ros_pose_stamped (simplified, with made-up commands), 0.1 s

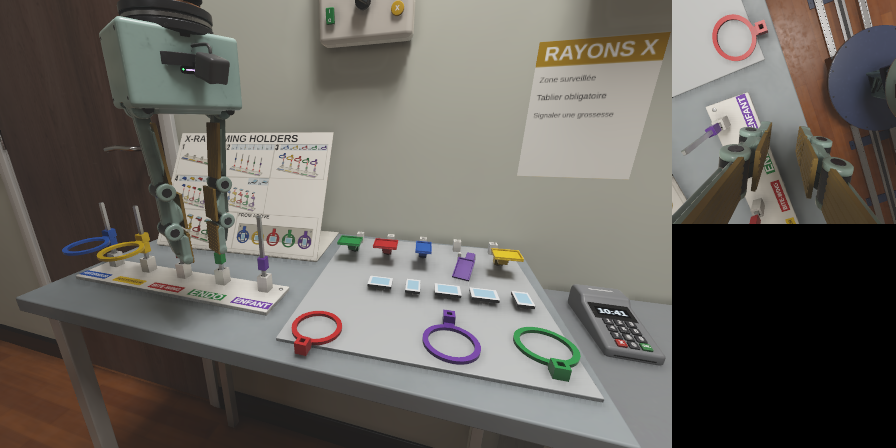R 446 -104 139, 1 3 -100, -89 45 0, 32. Camera 135 -400 284, 90 30 -31, 31 -95 -1
pose: {position: {x: 0.4456, y: -0.1044, z: 0.1391}, orientation: {x: -0.522, y: 0.853, z: 0.009, w: 0.011}}
gripper: {position: 0.0320}

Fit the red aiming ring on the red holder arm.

pose: {position: {x: 0.4432, y: -0.1461, z: 0.1311}, orientation: {x: -0.399, y: 0.917, z: -0.001, w: 0.001}}
